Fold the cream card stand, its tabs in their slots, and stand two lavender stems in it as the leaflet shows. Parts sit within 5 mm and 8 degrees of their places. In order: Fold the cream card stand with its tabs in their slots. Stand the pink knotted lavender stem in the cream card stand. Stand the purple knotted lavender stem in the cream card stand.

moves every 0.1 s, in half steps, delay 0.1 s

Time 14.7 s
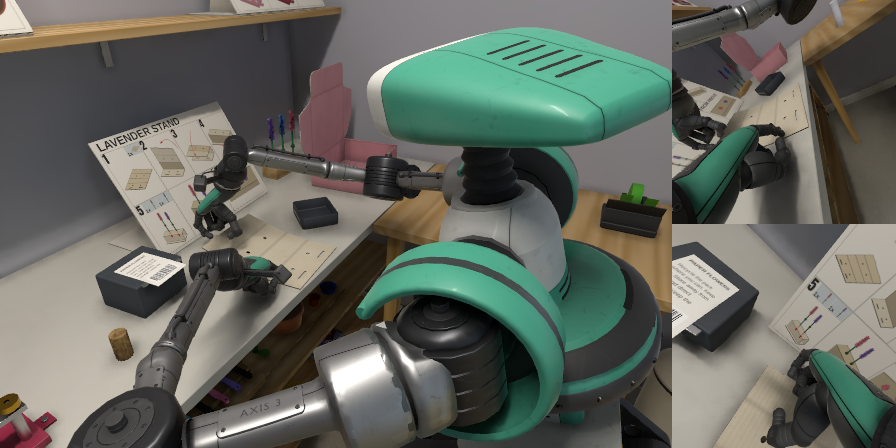C530 R433627461520598490412522541029t516517607i516580608m506543574r490541566l479539560e527597470 L463641420503599516483516403000t532422594i530388620m506460564r490463559l478463555e458593305

Li496522506
Ri501492498
hold
R506496498i501492499 Li496522505
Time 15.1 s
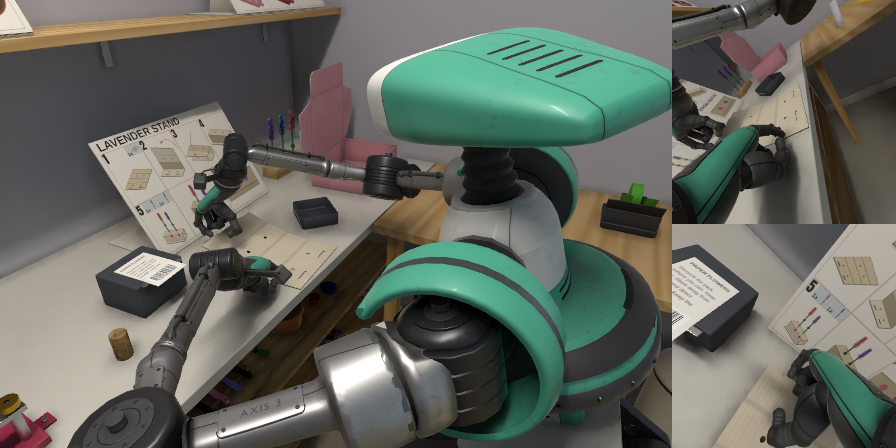C530 R434627461520598490412522541029t516517607i516578607m506543574r490541566l479539560e527597470 L463641420503599516483516403000t532422594i530388621m506460564r490463559l478463555e458593305

R508490496 Li496523505
R510484494
R514480492i501492499 Li495523505
R516480492
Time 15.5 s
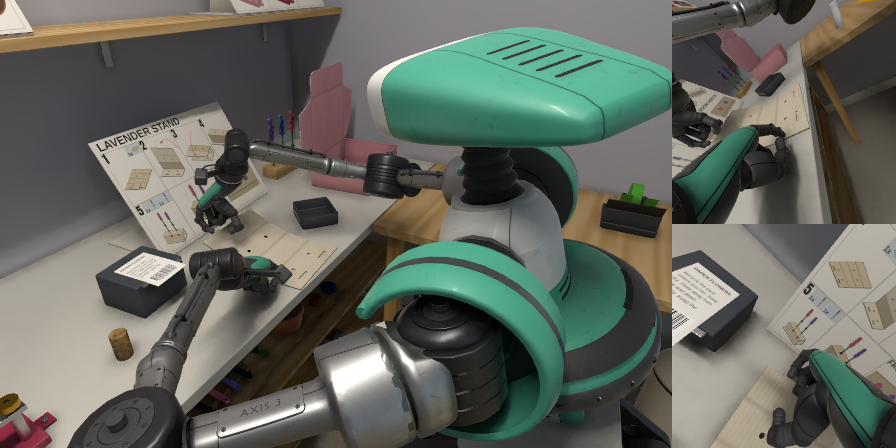C530 R435624460520598490412522541029t516517607i516578607m506543574r490541566l479539560e527596471 L463641420503599516483516403000t532422594i530390621m506460564r490463559l478463555e458593305

R516482492
R516486492i501491498e506490508 Li495522506
R514490492
Li494523506
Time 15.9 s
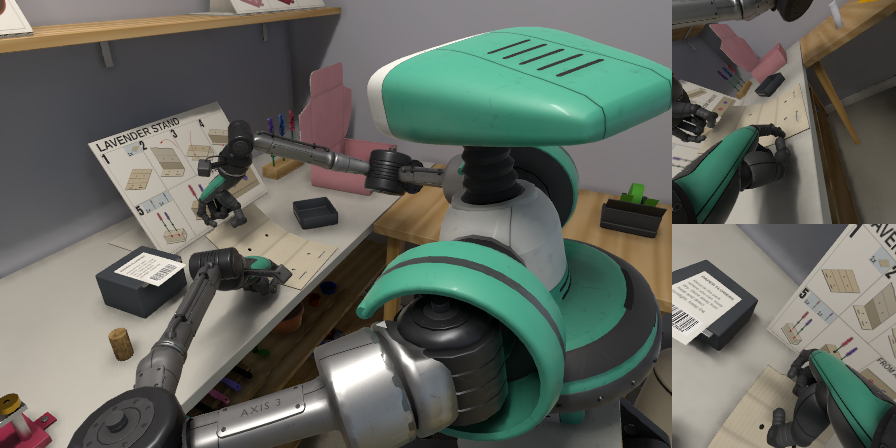C530 R438619459519598491412521542029t516517607i516578607m506543574r490541566l479539560e529595472 L463641420503599516482516403000t532422594i530390621m506460564r490463559l478463555e458593305

Ri501491499 L496526494
hold
Li494522505
hold
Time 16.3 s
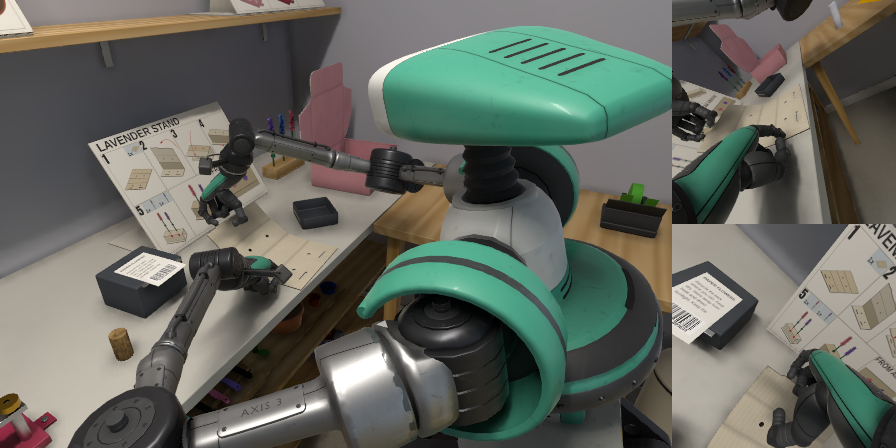C530 R438618459519598490412522542028t516517607i516576607m506543574r490541566l479539560e529594473 L463641420503599516482517403000t532422594i530390622m506460564r490463559l478463555e458593305

Ri501493500 L496524494
hold
R506504496 Li494522504
R508500494i500494500
R508502496
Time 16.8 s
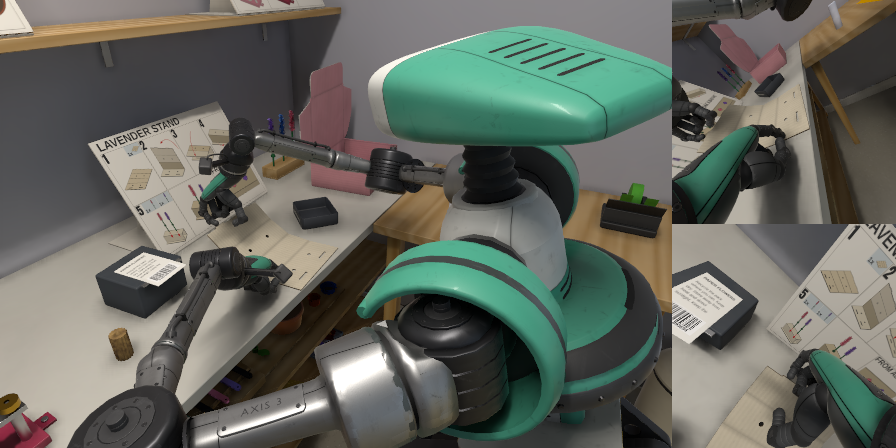C530 R438618459519598490412522541028t516517607i516576607m506543574r490541566l479539560e529594473 L463640420503599516482516403000t532422594i529391622m506460564r490463559l478463555e458593305

Li495521504
hold
hold
R498516500
